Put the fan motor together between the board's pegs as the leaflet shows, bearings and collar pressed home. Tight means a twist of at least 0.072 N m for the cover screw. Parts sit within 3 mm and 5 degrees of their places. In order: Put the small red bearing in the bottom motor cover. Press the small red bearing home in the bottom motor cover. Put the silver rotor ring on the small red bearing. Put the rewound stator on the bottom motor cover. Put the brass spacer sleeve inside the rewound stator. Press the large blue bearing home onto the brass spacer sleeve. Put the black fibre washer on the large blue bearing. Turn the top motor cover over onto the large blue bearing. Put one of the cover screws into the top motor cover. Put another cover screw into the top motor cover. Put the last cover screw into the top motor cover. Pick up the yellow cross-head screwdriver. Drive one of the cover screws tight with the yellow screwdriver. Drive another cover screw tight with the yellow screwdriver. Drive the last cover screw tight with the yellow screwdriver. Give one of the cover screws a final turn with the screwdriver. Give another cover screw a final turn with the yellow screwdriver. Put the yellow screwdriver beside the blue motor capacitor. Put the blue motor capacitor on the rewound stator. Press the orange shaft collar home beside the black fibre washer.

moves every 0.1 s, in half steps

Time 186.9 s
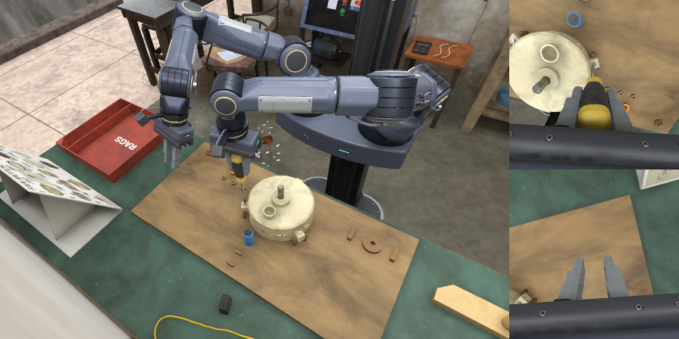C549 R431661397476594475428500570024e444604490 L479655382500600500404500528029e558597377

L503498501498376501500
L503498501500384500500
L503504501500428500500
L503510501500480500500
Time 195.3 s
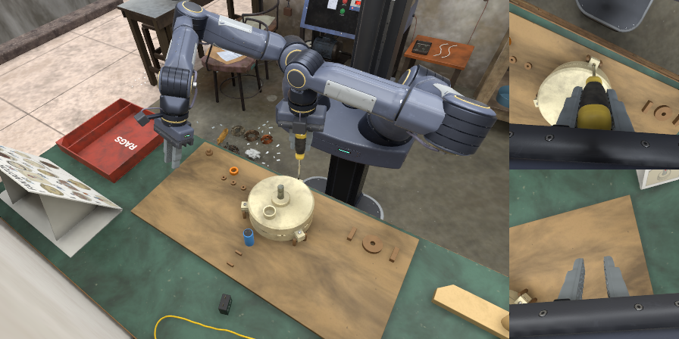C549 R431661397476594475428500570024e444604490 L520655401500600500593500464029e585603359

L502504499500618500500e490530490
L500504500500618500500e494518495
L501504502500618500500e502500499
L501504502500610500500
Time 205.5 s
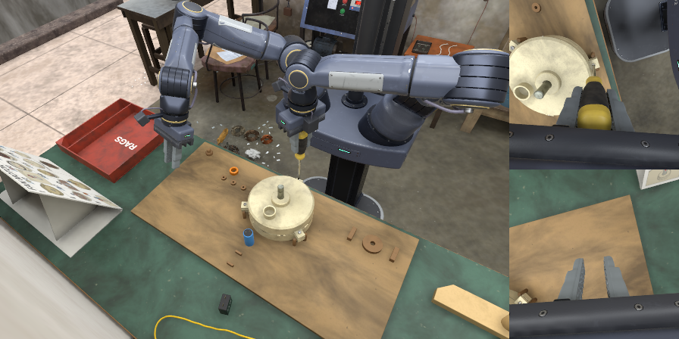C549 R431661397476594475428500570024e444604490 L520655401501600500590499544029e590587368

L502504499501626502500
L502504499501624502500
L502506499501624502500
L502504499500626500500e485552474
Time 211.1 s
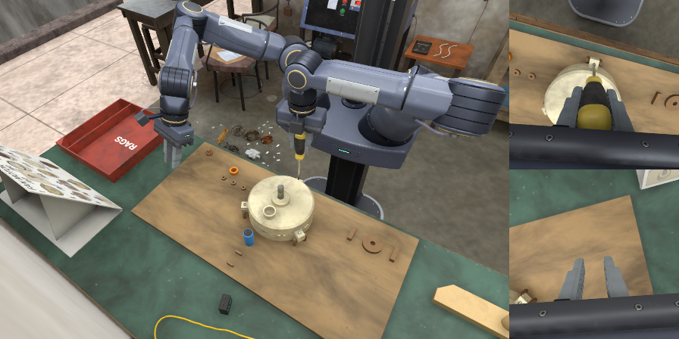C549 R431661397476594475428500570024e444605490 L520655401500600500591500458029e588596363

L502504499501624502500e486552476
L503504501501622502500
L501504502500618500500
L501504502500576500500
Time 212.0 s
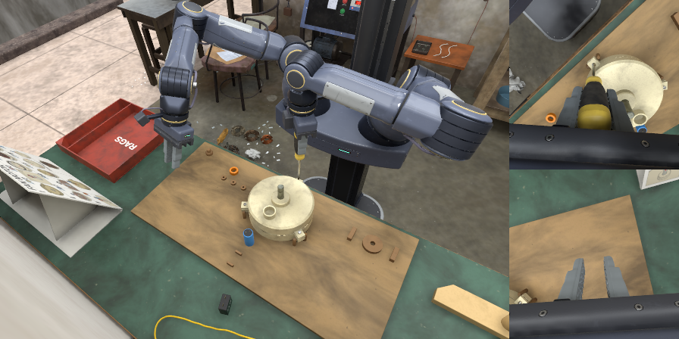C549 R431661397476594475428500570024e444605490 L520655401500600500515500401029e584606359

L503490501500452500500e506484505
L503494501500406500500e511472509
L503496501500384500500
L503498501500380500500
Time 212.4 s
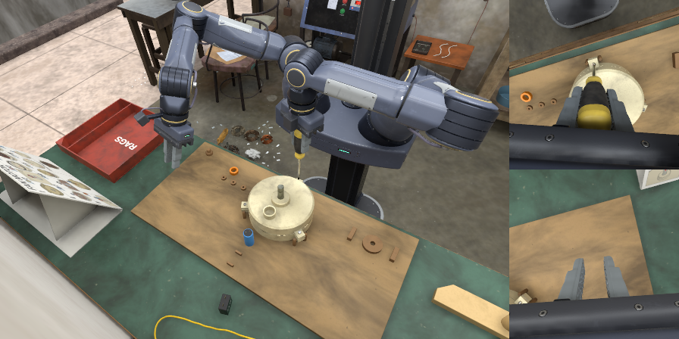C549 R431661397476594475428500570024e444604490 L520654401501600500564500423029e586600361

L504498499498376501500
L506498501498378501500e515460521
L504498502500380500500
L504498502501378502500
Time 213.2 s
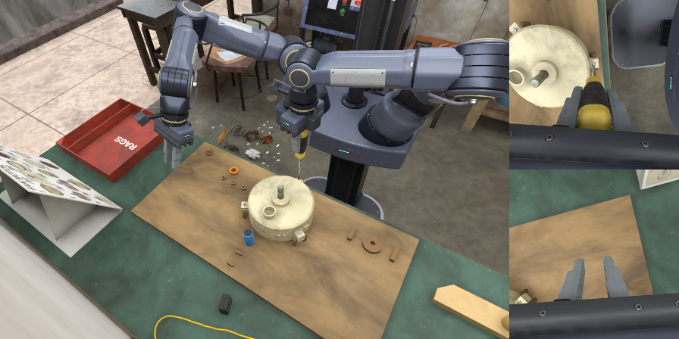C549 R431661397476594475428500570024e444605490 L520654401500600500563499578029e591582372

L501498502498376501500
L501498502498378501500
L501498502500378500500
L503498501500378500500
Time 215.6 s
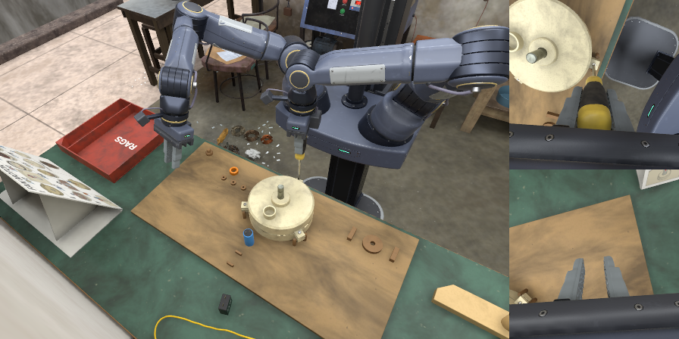C549 R431661397476594475428500570024e444605490 L520656401501600500544500590029e591580374

L503504498501624502500
L502504499501626502500
L502504499500622500500
L502504499500626500500
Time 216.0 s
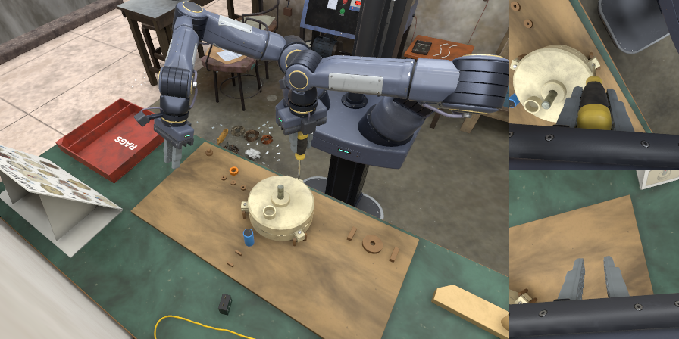C549 R432661397476594475428500570024e444605490 L520656401501600500597499523029e590589367

L502504499501624502500e489552469
L502504499501624502500
L502504499501622502500
L501504502500626500500
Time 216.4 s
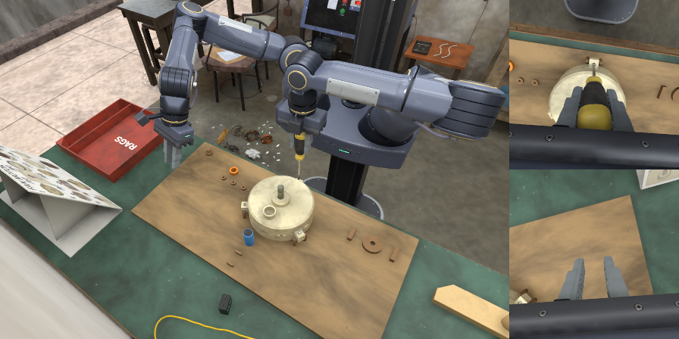C549 R432661397476594475428500570024e444605490 L520656401500600500580500439029e587598362

L501504502500624500500e483550478
L501504502500616500500
L503504501501576502500
L503504501500532500500
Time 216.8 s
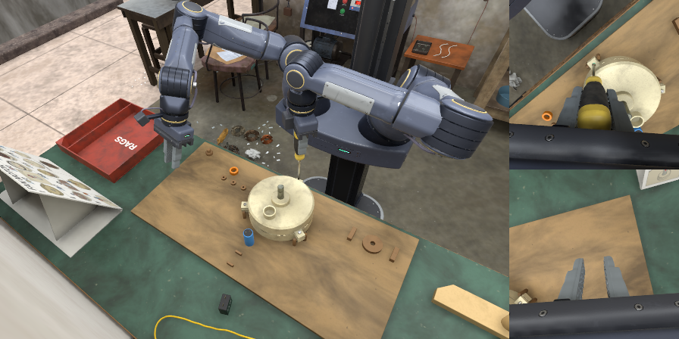C549 R431661397476594475428500570024e444604490 L519656401500600500517500402029e584605359

hold
L503504501500502500500
hold
L503496501
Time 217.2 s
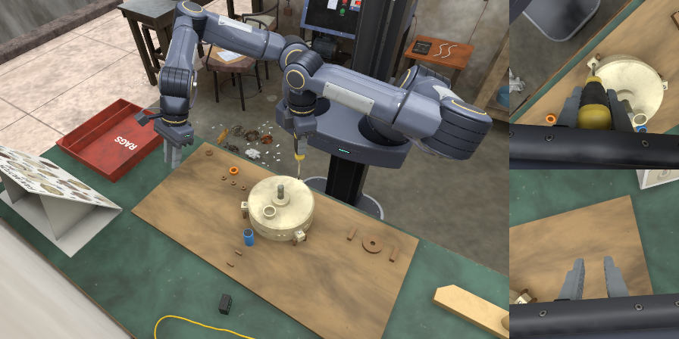C549 R432661397476594475428500570024e444604490 L519656401500600500515500401029e584605359

L503490501500492500500
L503490501500452500500
L503494501500408500500e512470511
L504496499498384501500
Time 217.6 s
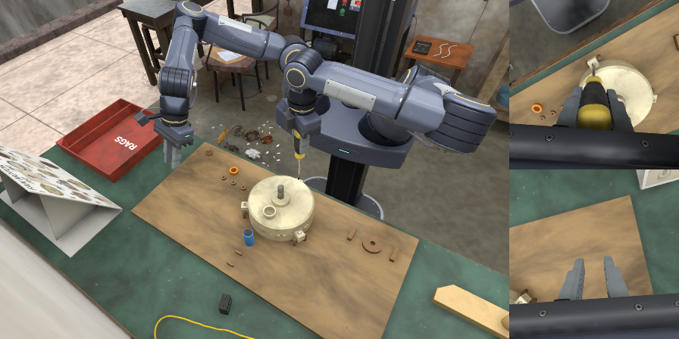C549 R431661397476594475428500570024e444604490 L520655401501600500537500407029e586602360

L504498499500380500500
L504498502500378500500e515460519
L503498501501378502500
L504498502498376501500
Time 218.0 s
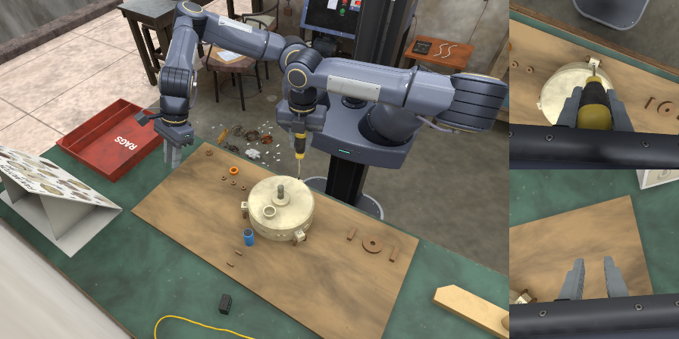C549 R431661397476594475428500570024e444605490 L520654401500600500598500479029e589593364

L504498502500378500500
L502498503500378500500e510462525
L503498501501376502500
L503498501498376501500
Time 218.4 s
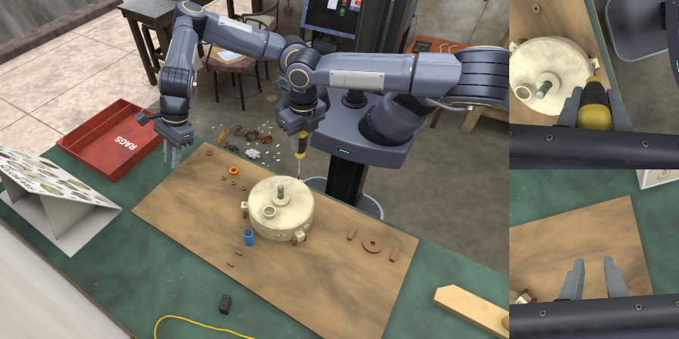C549 R431661397476594475428500570024e444604490 L520654401500600500579500562029e591584370

L504498502498378501500
L502498503500380500500
L502498503500376500500
L501498502500378500500
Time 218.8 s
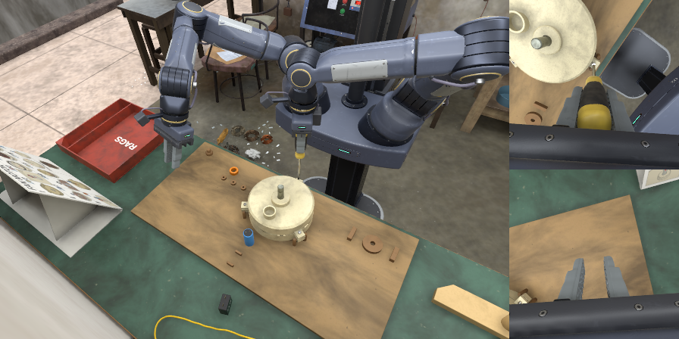C549 R431661397476594475428500570024e444604490 L520654401500600500512500599029e592576378

L501498502500380500500e500476529
L501498502500378500500
L501498502500376500500
L502498499498376501500
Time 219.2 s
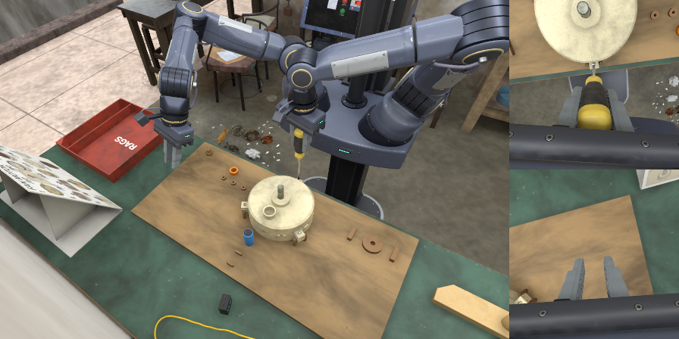C549 R431661397476594475428500570024e444605490 L520655402500600501424500565029e592571384

L502498499498376501500
L503498501500378500500
L501498502500386500500
L500504500500426500500
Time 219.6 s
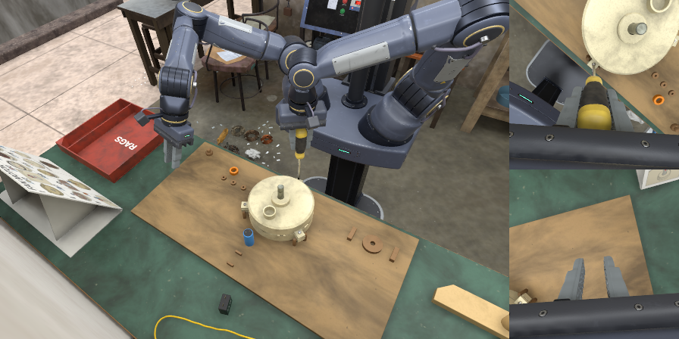C549 R431661397476594475428500570024e444605490 L519654402500600500401500485029e592566391

L503510501500478500500
L506510501500544500500
L503506501500594500500
L503504501500620500500e500524461
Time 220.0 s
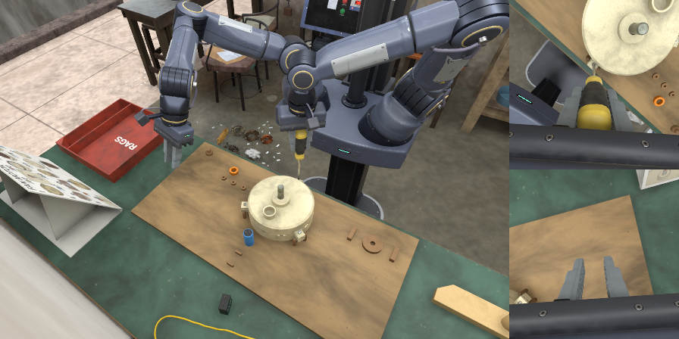C549 R431661397476594475428500570024e444605490 L520656402500600500400500493029e591567390

L504504499500626500500
L504504499501626502500
L504504499501626502500
L504504499501624502500
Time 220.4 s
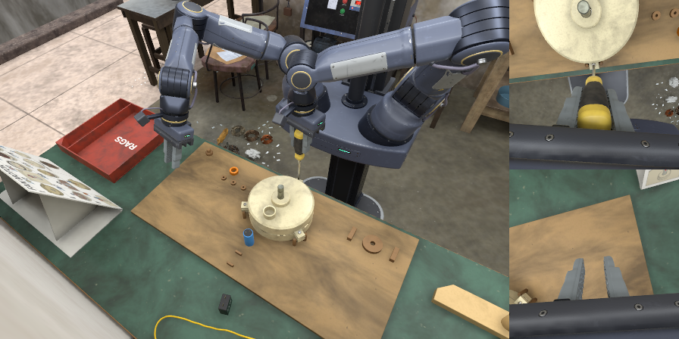C549 R432661397476594475428500570024e444604490 L520656402501600500440500580029e591572382

L504504499501624502500
L504504499500626500500
L503504501500626500500
L503504498501626502500e496542459
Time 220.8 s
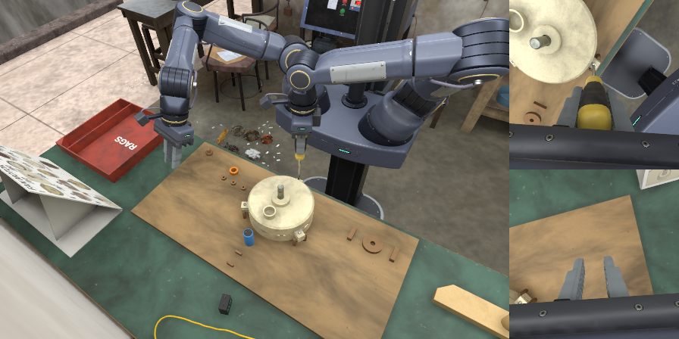C549 R431661397476594475428500570024e444604490 L520656402501600500522500597029e591578376

L503504498501626502500
L503504498501624502500
L502504499500626500500
L502504499500626500500
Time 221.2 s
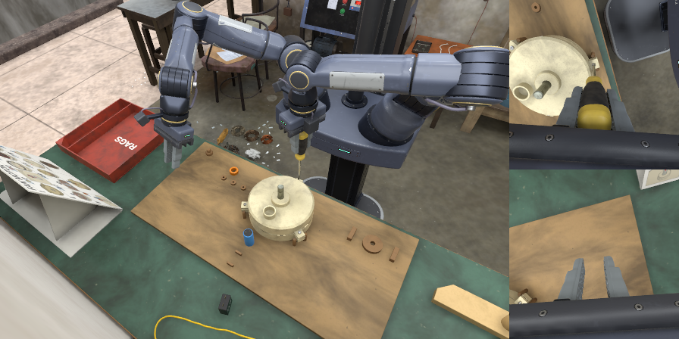C549 R432661397476594475428500570024e444604490 L520656401500600500584500554029e590586369

L502504499501626502500e489552466
L502504499501626502500
L502504499501622502500
L501504502500624500500
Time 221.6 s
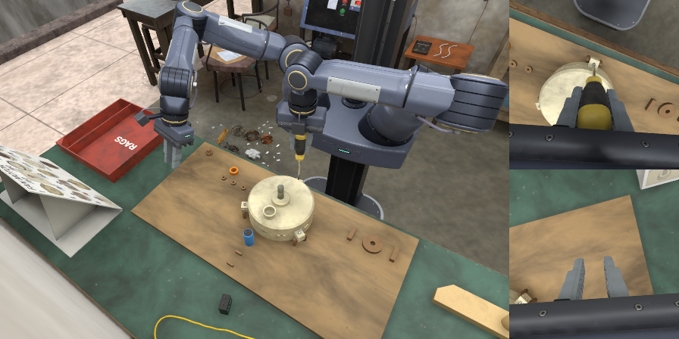C549 R432661397476594475428500570024e444604490 L520656401500600500591500459029e588595363

L501504502500626500500e484552477
L501504502500626500500
L502504499501618502500
L503504501501578502500
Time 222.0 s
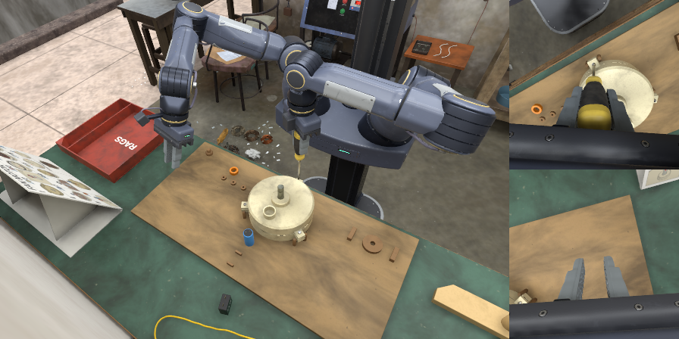C549 R431661397476594475428500570024e444605490 L519656401500600500527500404029e585604359

L503504501500530500500
hold
L503504501500502500500
hold
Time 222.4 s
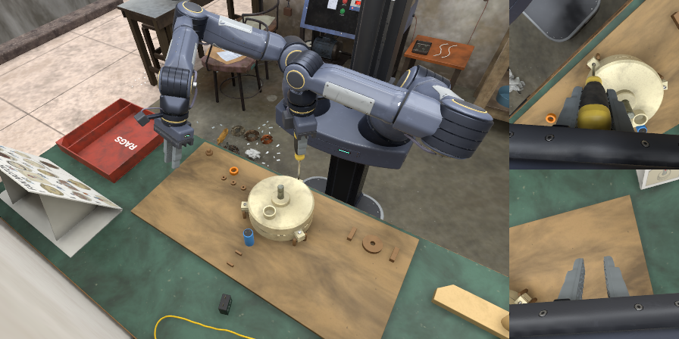C549 R431661397476594475428500570024e444605490 L519656401500600500515500401029e585605359

L503502501
L503494501
L503482501500492500500
L503470501500452500500e506476508
L503464501500410500500e513458515
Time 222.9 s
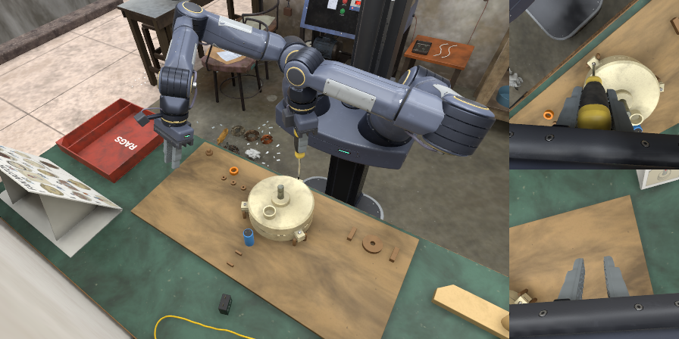C549 R431661397476594475428500570024e444605490 L519653401500600500527500404029e585603360

L503462498500386500500e520448523
L504462492500382500500e522446526
L503460486500380500500e526446528
L503462479498382501500e525450529
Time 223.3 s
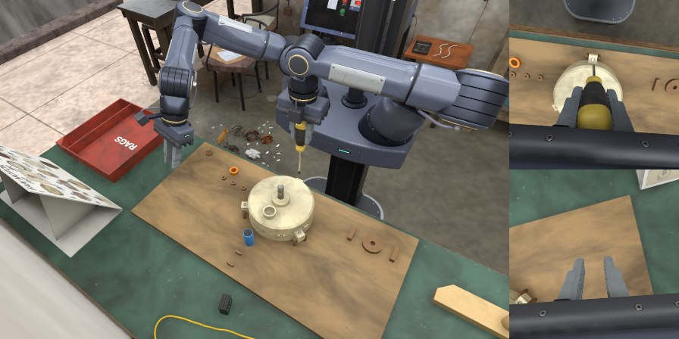C549 R431661397476594475428500570024e444604490 L520645399500600500590500456029e590591365

L501474466498382501500
L499482452500380500500
L499492442500382500500
L499496438500380500500
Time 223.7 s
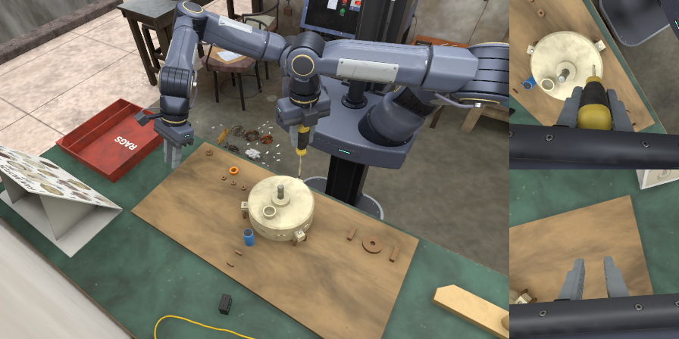C549 R431661397476594475428500570024e444605490 L519641390501600500592499539029e595583370

L499498438498382501500
L499498438498380501500
L499498438498382501500
L497498439500382500500
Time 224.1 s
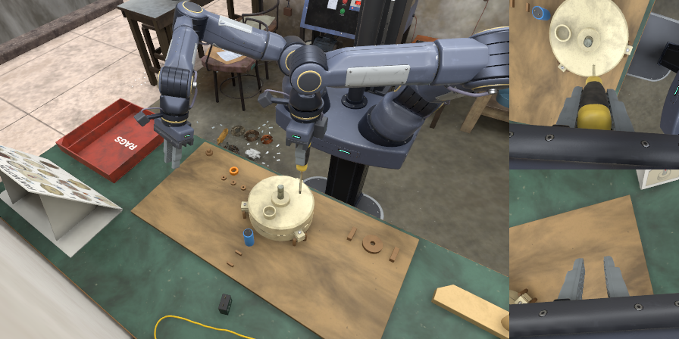C549 R432661397476594475428500570024e444605490 L518641377500600500531500595029e597579374

L498498436500380500500
L497498439498382501500
L497502446497382499500e487498502
L498510455500382500500
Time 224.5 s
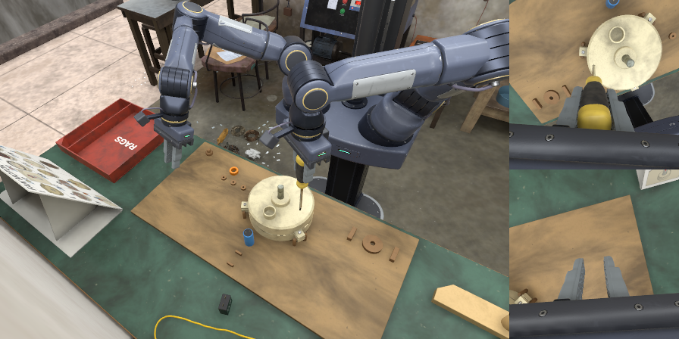C549 R432661397476594475428500570024e444604490 L517641364500600500448500585029e595578375

L497516463500382500500
L499518470498382501500
L499524481499380498500
L502528492500382500500
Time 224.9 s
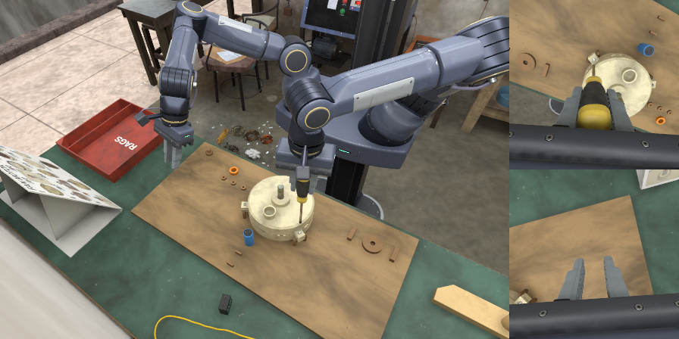C549 R432661397476594475428500570024e444604490 L516646358500600500401500517029e592577377

L501528497500380500500
L503524498500380500500
L502520499500382500500
L503518501500388500500
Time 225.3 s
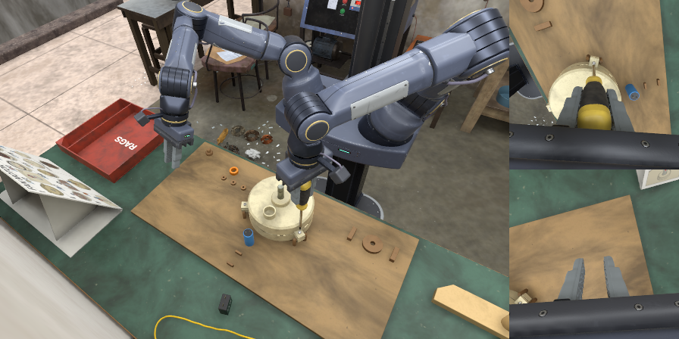C549 R432661397476594475428500570024e444604490 L516651357500600501417500445029e589575380

L503510501500430500500
L503502501500472500500
hold
hold
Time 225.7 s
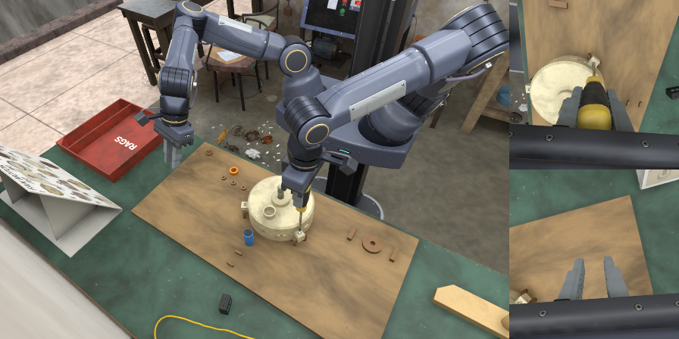C549 R432661397476594475428500570024e444604490 L516653357500600500447500415029e588574381

L503504501
L503508501
L506512501
L504510502500506500500
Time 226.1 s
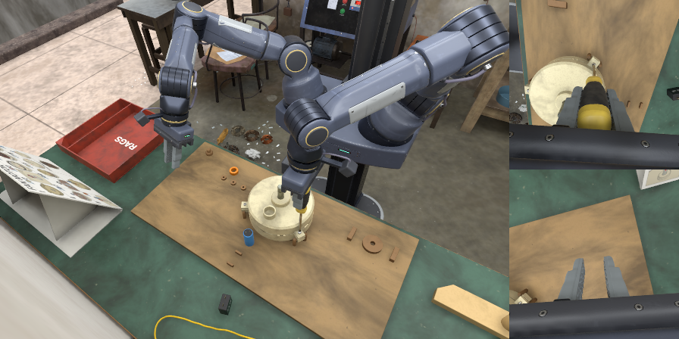C549 R431661397476594475428500570024e444604490 L516655357500600500447500415029e588574381

L504506502500546500500
L504508502499590498500
L504508502500612500500
L503508501500618500500
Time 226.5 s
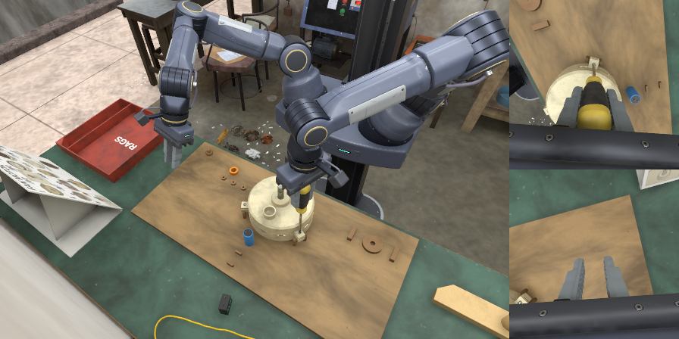C549 R431661397476594475428500570024e444604490 L516655357500600500412500453029e590576378

L504508499500618500500
L506508501500618500500
L506508501500616500500
L506508501500618500500
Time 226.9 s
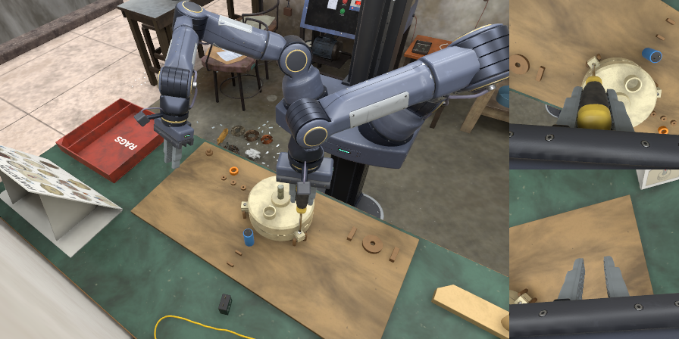C549 R432661397476594475428500570024e444604490 L516655357500600500406500534029e592580374

L504508499500620500500
L504508499500620500500
L504506499500620500500
L504506499500620500500
